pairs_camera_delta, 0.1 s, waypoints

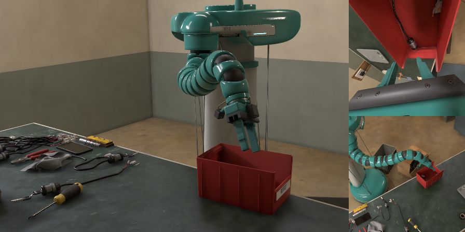R 212 87 1178, 19 93 -31, 62 13 78, 50. Camera 548, -3 -97 -25

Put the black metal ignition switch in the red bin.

position x=-32 y=-28 z=+27 rotation rx=+3.7 ry=-3.5 rz=+11.1
